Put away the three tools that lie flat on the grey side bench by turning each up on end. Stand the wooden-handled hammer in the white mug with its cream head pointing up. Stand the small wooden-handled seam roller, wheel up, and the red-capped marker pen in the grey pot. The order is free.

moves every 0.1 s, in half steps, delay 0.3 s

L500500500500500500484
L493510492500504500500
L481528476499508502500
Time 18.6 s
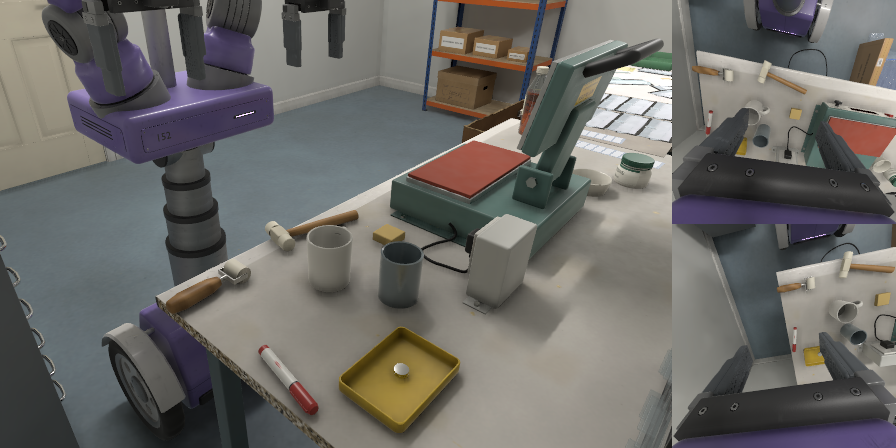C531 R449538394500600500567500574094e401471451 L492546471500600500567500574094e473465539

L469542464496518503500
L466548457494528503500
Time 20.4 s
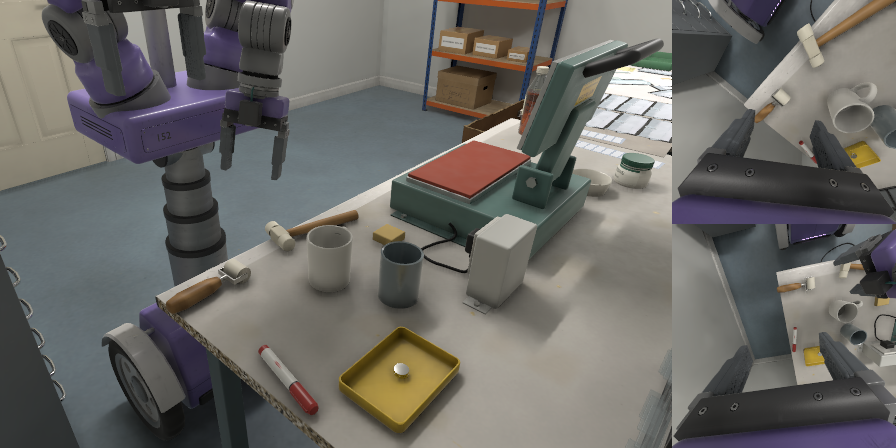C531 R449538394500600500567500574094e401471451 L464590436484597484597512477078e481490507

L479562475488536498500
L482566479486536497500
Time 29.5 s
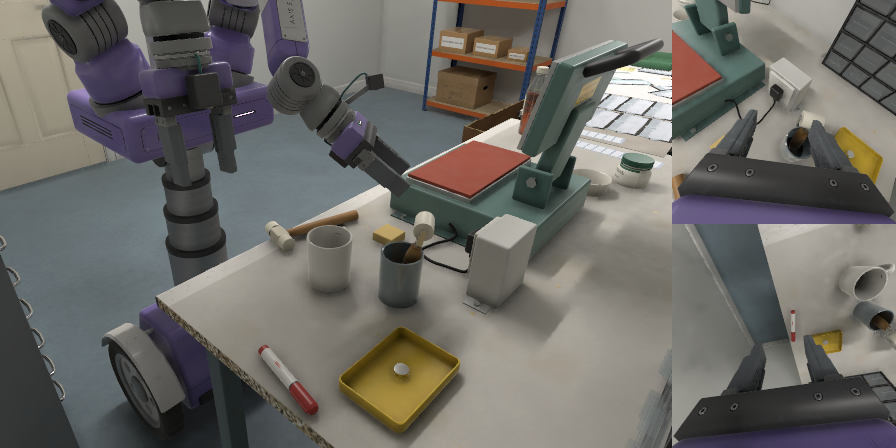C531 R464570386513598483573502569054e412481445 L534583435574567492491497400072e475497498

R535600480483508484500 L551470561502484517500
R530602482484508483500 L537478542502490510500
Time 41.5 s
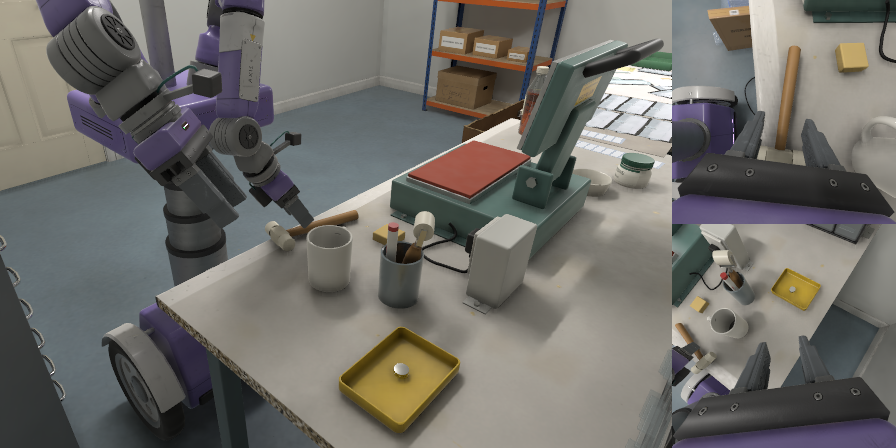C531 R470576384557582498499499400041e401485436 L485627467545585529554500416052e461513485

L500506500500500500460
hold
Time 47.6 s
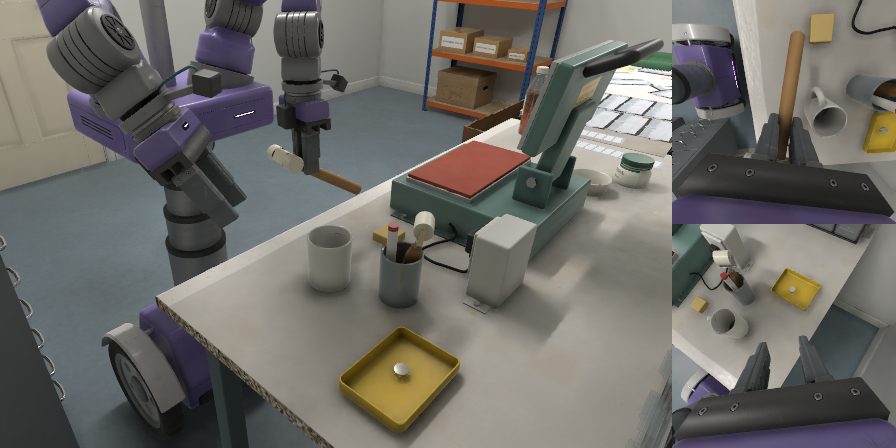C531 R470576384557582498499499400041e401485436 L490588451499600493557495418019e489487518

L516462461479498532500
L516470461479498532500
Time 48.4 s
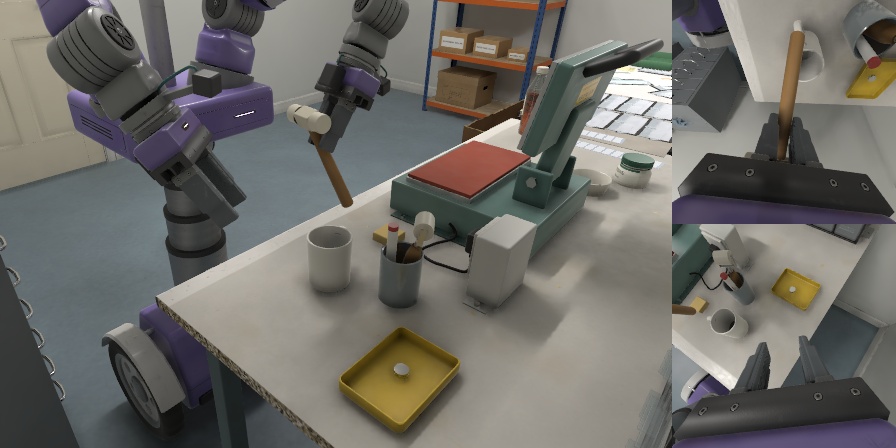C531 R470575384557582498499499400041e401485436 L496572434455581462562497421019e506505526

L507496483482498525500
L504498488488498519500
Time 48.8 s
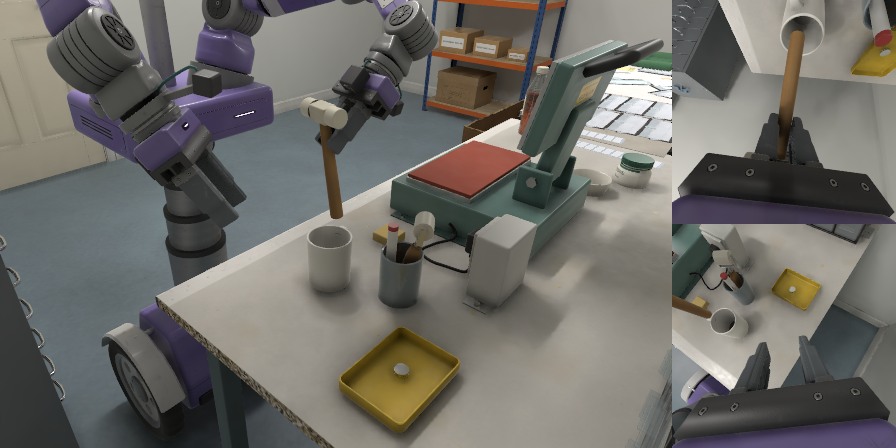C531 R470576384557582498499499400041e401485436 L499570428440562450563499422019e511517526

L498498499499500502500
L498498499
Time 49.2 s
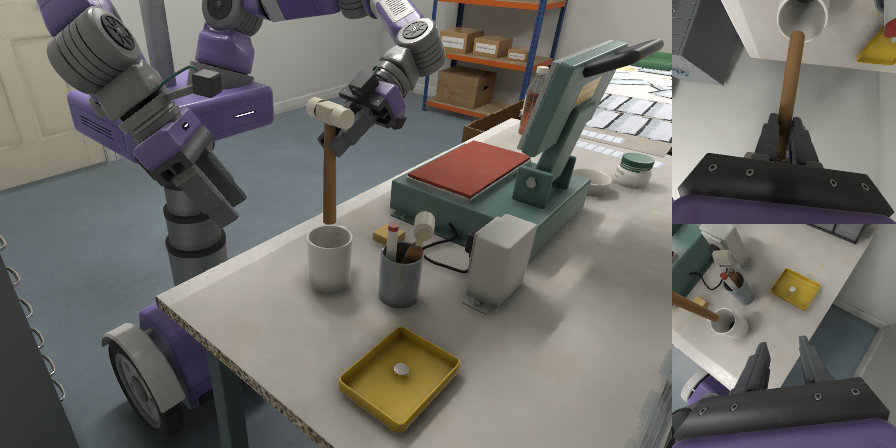C531 R470576384557582498499499400041e401485436 L499570427436556447563500422019e512520526

L500520500499500502500
L501540498496500503500
L503560499
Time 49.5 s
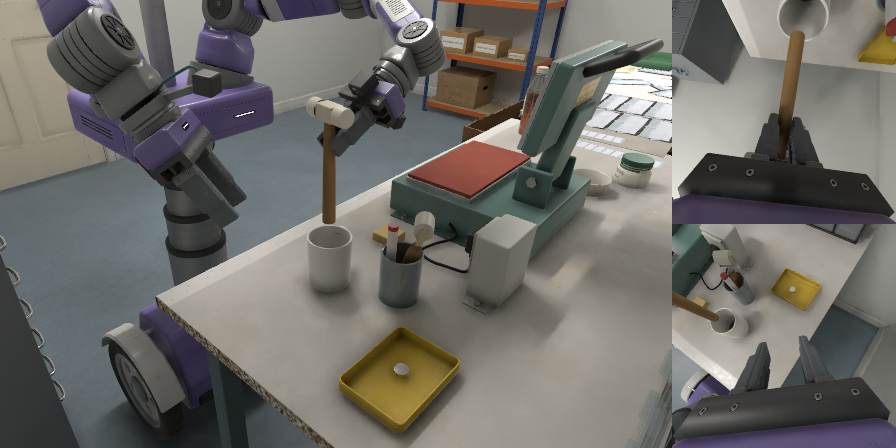C531 R470576384557582498499499400041e401485436 L499570427435555447563500423019e512520526

L502570501
L501576503
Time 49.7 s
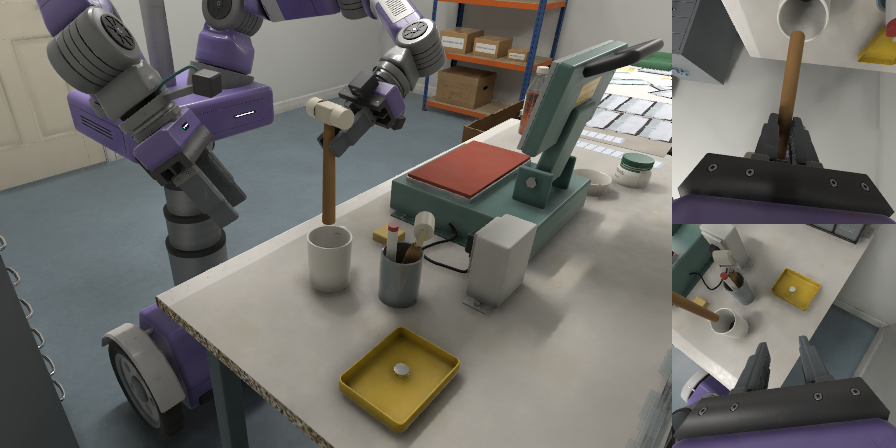C531 R470575384557582498499499400041e401485436 L499573427435555447563500422019e512524526

L500576500500498500500
L500568500
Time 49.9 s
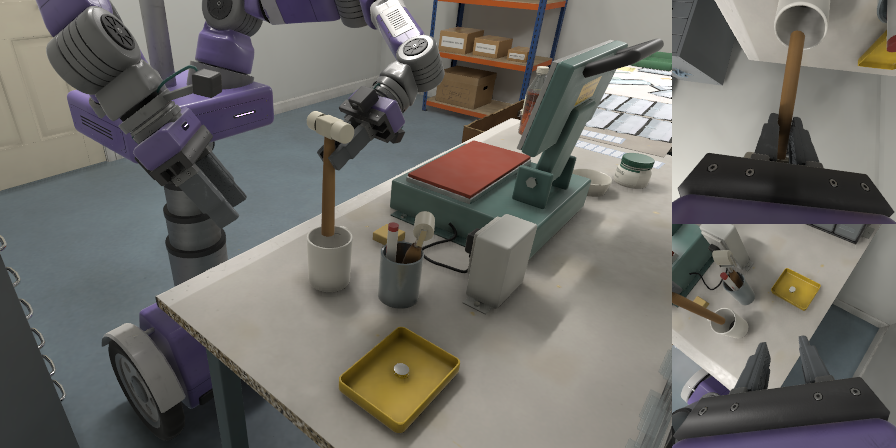C531 R470576384557582498499499400041e401485436 L499579426435554447563500422019e512528525

L502554501
L502536501
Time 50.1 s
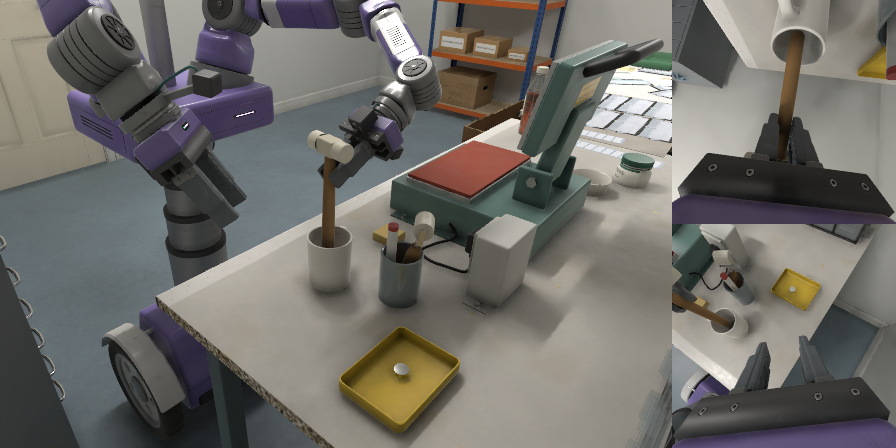C531 R470576384557582498499499400041e401485436 L499587427435554446563500423019e512533524

L500524500
L500512500
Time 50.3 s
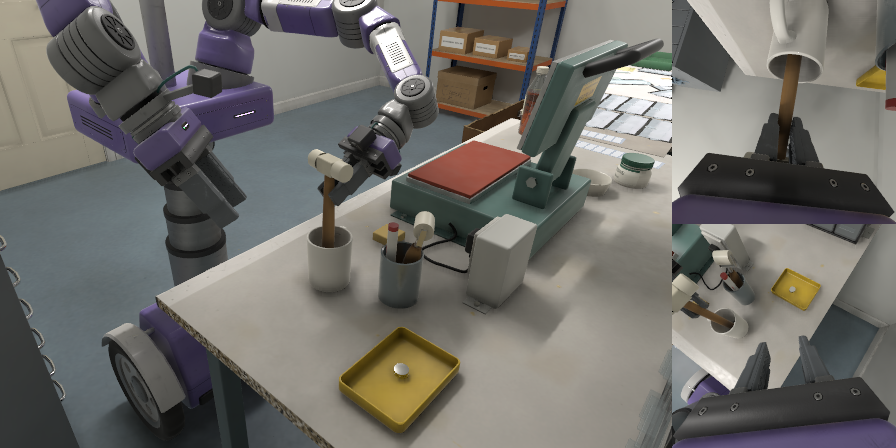C531 R470576384557582498499499400041e401485436 L499595427435554446564500423019e512537523

L500506500500500500523
hold
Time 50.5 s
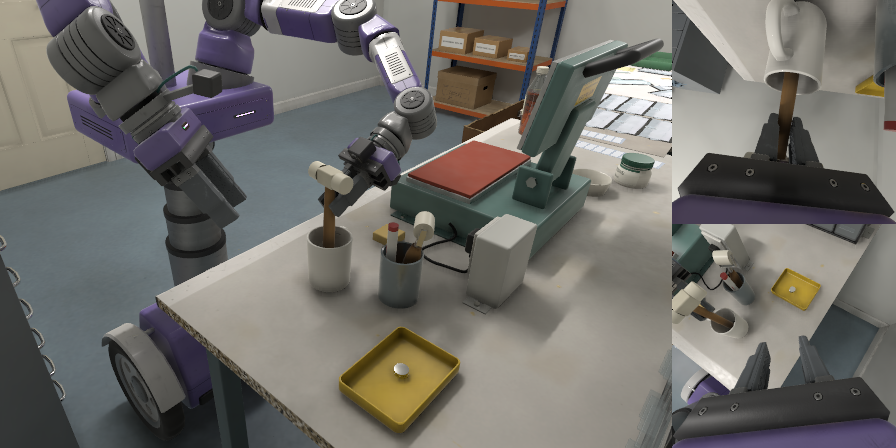C531 R470576384557582498499499400041e401485436 L499598427435554446564500423019e512539523

hold
hold
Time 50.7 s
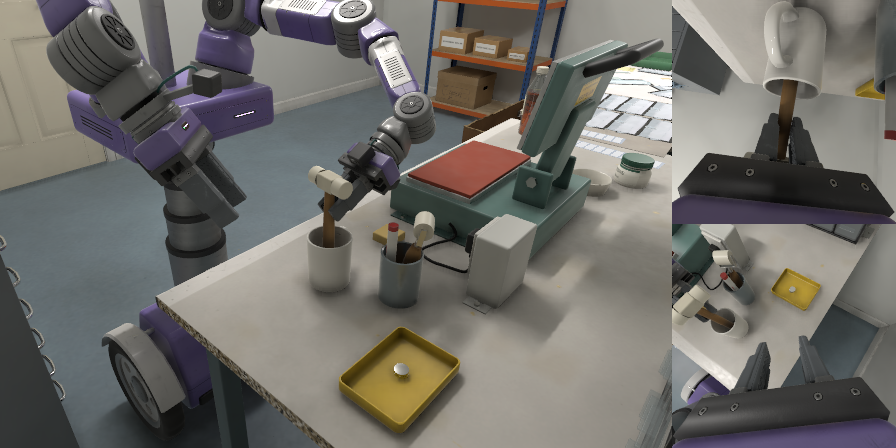C531 R470576384557582498499499400041e401485436 L499599427435554446564500423019e511540523

hold
hold
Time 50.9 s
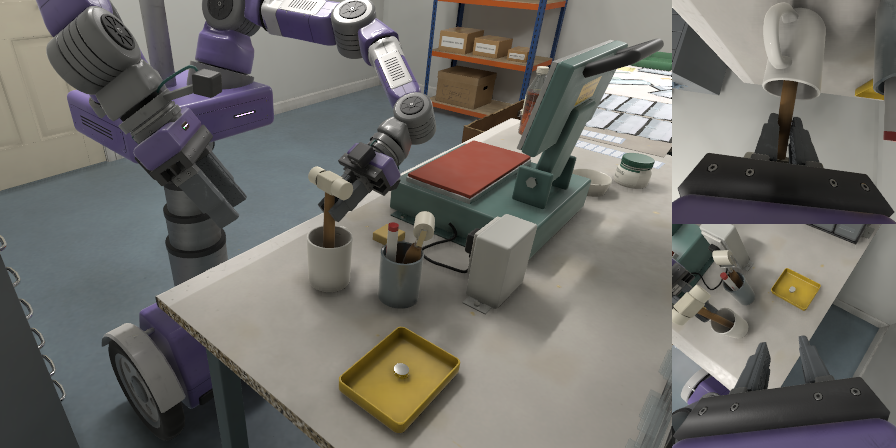C531 R470575384557582498499499400041e401485436 L499599427435554446564500423019e511540523

hold
hold
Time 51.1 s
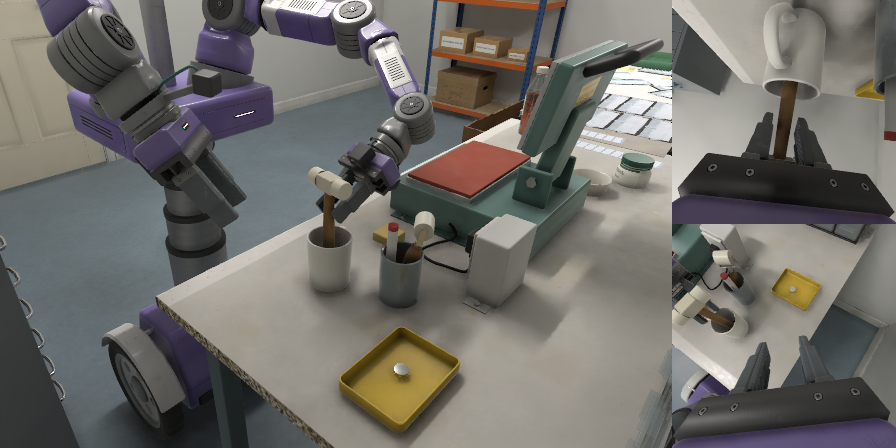C531 R470576384557582498499499400041e401485436 L499599427435554446564500423042e511540523

hold
L511492508
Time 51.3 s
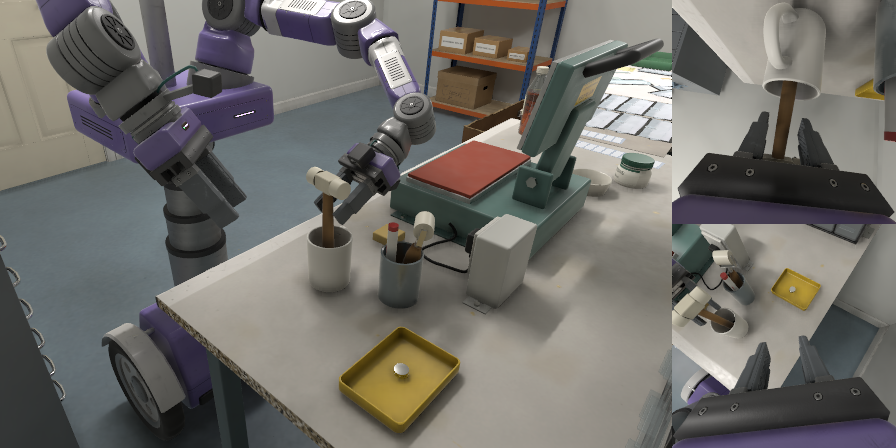C531 R470576384557582498499499400041e401485436 L499599427435554446564500423042e511540523

L524480519
L542464536
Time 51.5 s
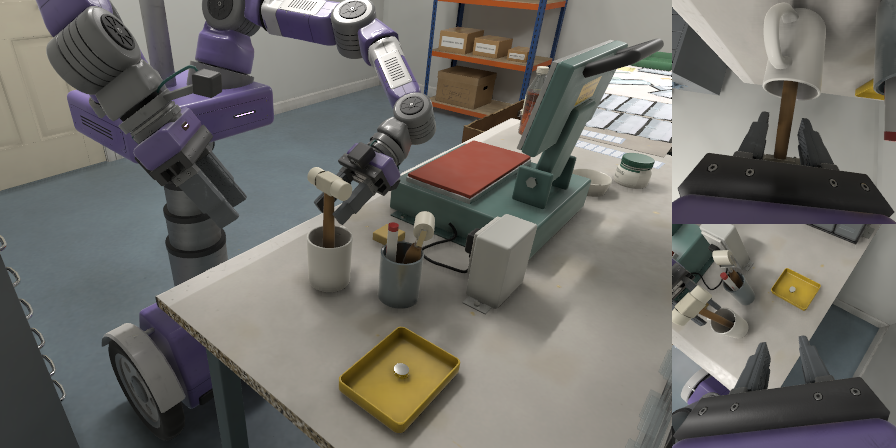C531 R470576384557582498499499400041e401485436 L499599427435554446564500423042e511540523

L553450546500500500540
L558438549500500500540
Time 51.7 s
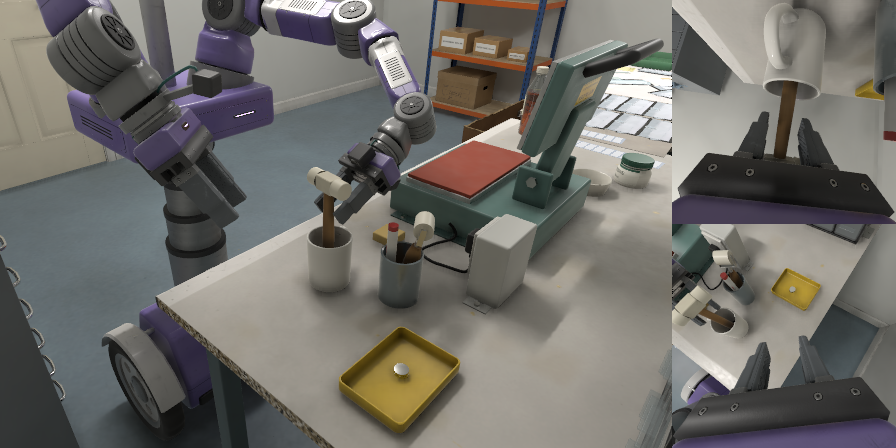C531 R470576383557582499499499400041e402485436 L501598428435554446564500423042e512539524

L554434544500502500540
L544436537500502500540
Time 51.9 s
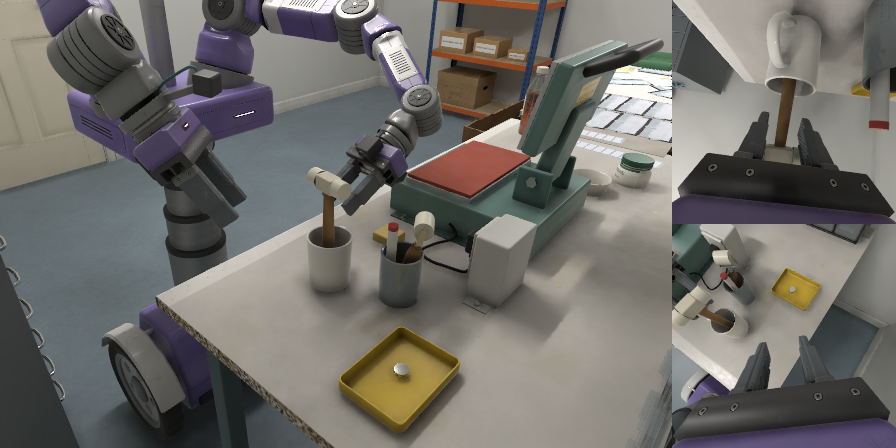C531 R470576384557582499499499400041e401485436 L506594432435554446564500423042e514535528

L532440526500500500536
L522454518
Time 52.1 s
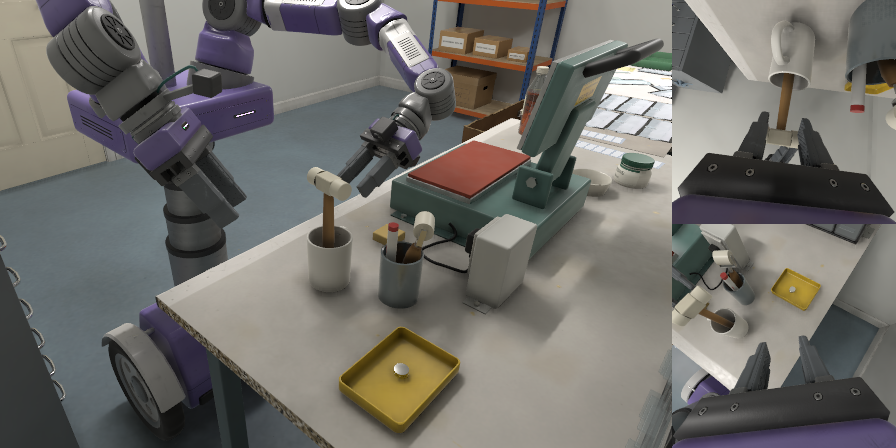C531 R470575384557582498499499400041e401485436 L512587437435554446564499423050e515531532

L514470512
L506486506
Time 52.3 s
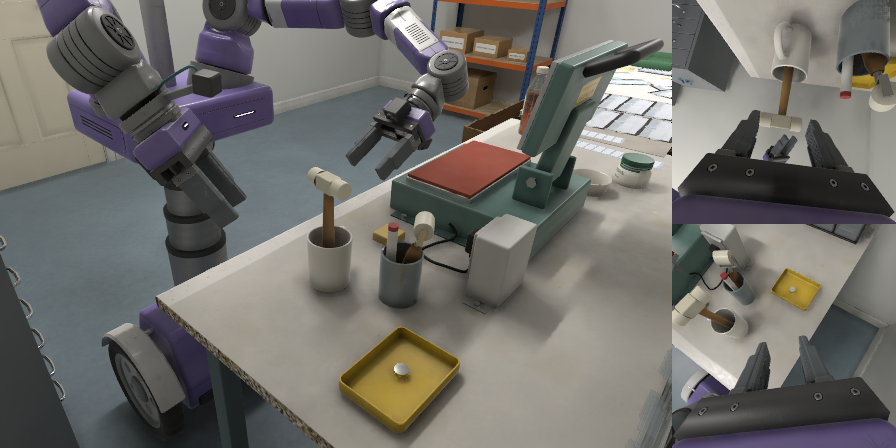C531 R470576384557582498499499400041e401485436 L516580441435554446564499423079e516528534

L502494501
hold
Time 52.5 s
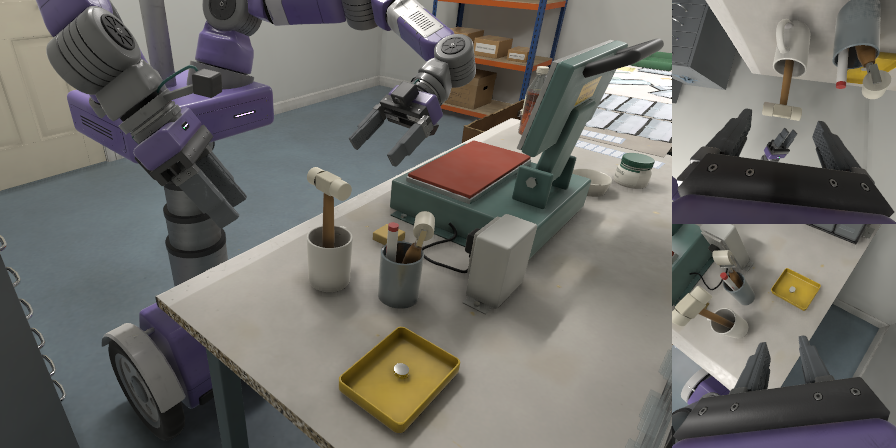C531 R470575384557582498499499400041e402485436 L518576443436554446564499423094e516526535

hold
hold
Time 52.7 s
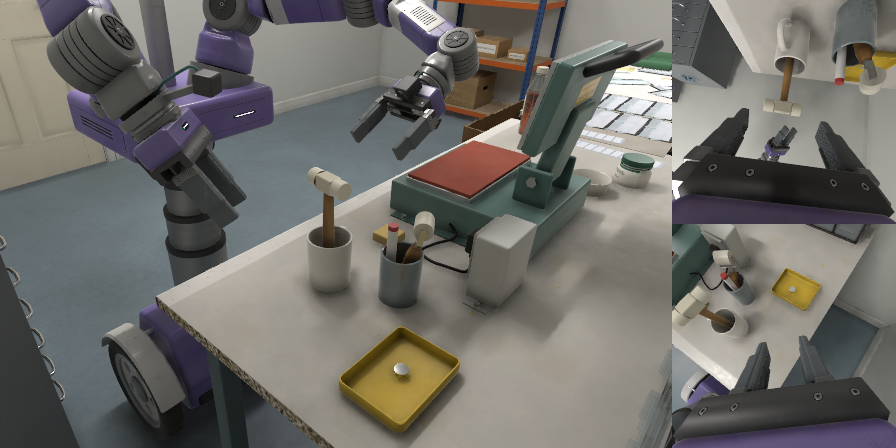C531 R470576384557582498499499400041e402485436 L519575443435554446564499423094e516526535

hold
hold
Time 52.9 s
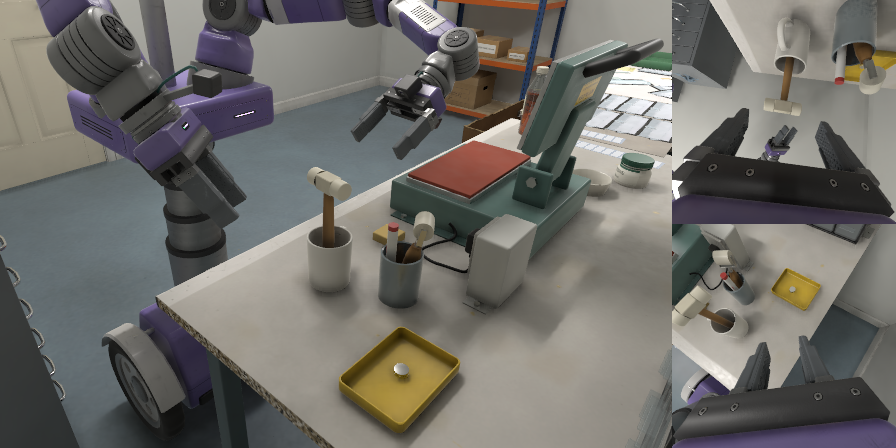C531 R470576384557582498499499400041e402485436 L519574443435554446564499423094e516526535

hold
hold
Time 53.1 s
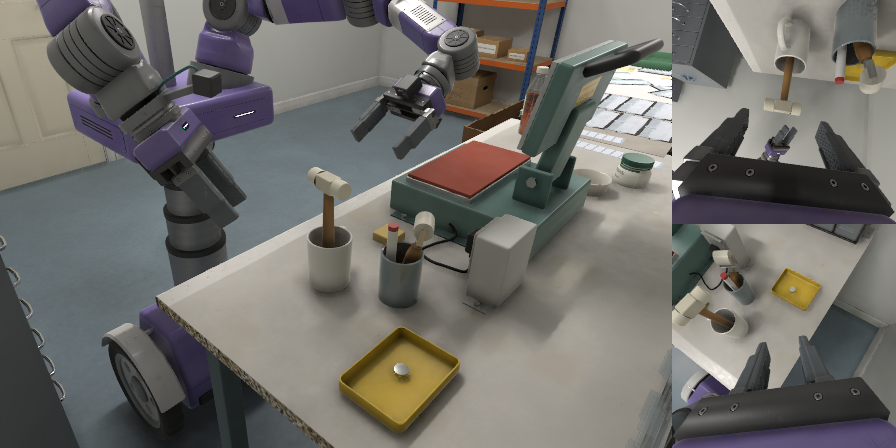C531 R470576384557582498499499400041e401485436 L519574443435554446564499423094e516526535

hold
hold
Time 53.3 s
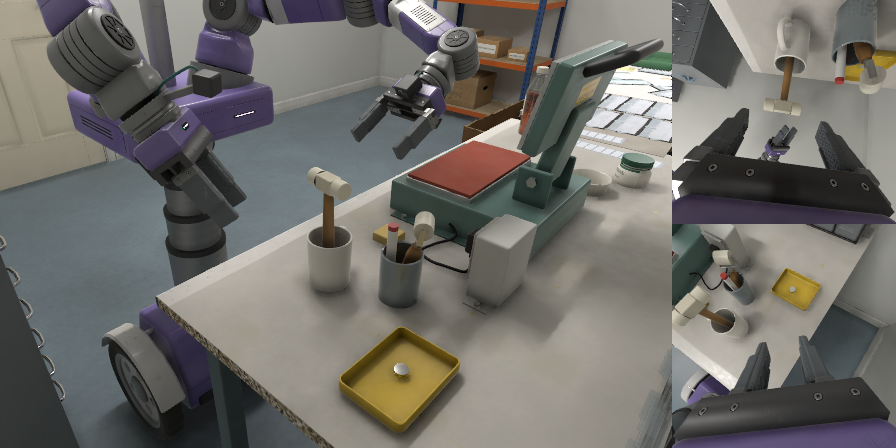C531 R470576384557582498499499400041e401485436 L519574443435554446564499423094e516526535

hold
hold
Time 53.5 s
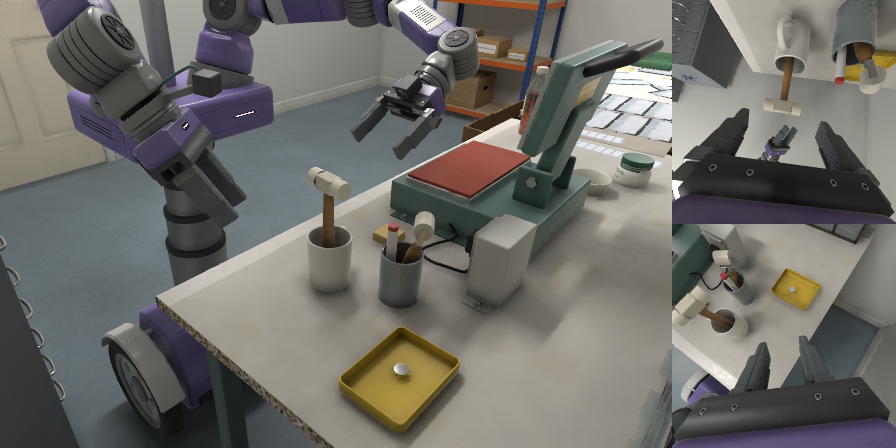C531 R470575384557582498499499400041e401485436 L519574443435554446564499423094e516526535

done
